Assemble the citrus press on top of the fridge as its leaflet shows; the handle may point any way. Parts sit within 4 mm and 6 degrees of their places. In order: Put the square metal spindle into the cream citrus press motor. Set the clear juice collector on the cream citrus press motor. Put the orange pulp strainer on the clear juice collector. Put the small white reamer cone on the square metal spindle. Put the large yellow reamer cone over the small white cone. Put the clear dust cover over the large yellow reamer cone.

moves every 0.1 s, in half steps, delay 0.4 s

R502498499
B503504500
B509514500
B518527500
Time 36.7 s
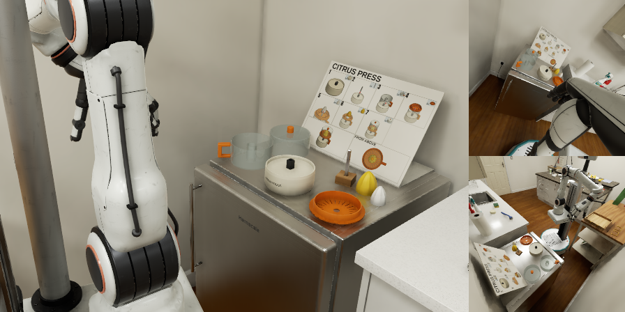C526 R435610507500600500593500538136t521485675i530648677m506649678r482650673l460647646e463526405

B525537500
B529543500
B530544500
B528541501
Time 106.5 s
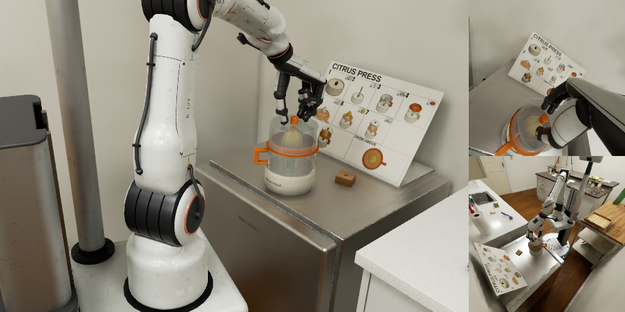C526 R545622564499600500584501554043t521534677i534599678m509599678r486557590l469556582e480528451

R465434442
R456442429
R453454424
R453466424
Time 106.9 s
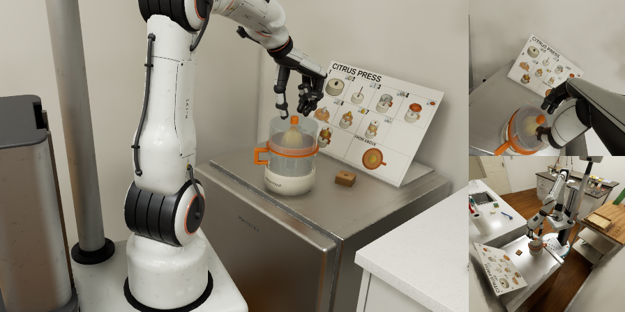C526 R544616563499600500584500554043t521534677i534599678m509599678r486557593l470556585e478527448

R462482437
R476496457
R487506478
R494506490
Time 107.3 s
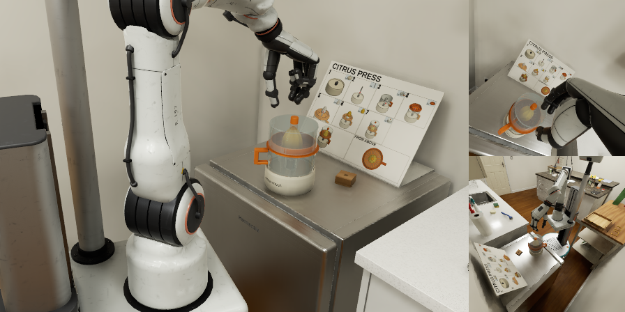C526 R535603549500600501585499553043t521534677i534599678m509599678r486557593l470556585e471526431

hold
hold
hold
R500498498
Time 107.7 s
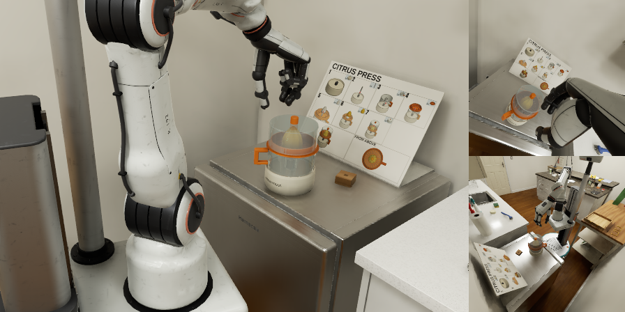C526 R529601539500600501585499553043t521534677i534599678m509599678r486557593l470556585e467528420

hold
hold
hold
hold
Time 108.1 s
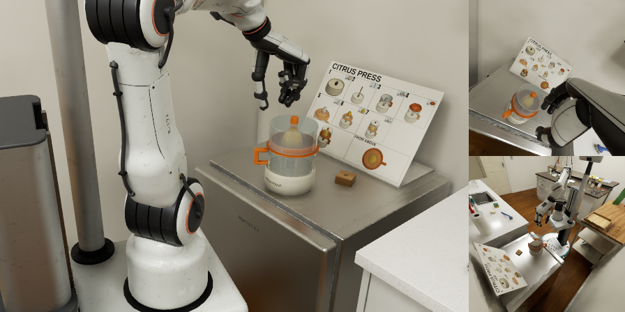C526 R529602539499600500584500554043t521534677i534599678m509599678r486557593l470556585e467528420

hold
hold
hold
hold
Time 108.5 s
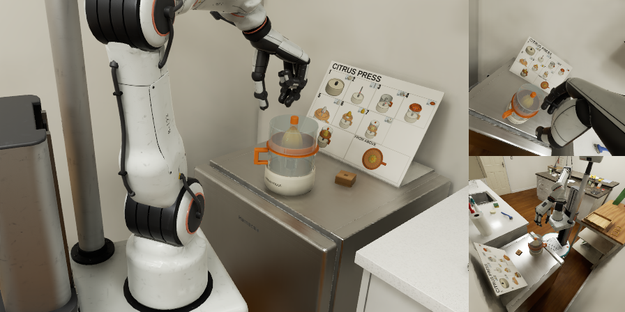C526 R529601539499600500584500554043t521534677i534599678m509599678r486557593l470556585e467528420

hold
hold
hold
hold
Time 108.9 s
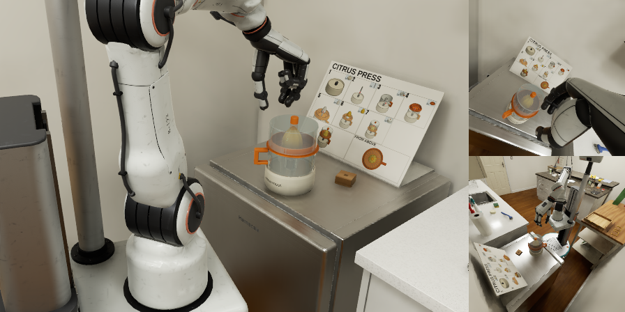C526 R529601539499600500584500554043t521534677i534599678m509599678r486557593l470556585e467528420

done
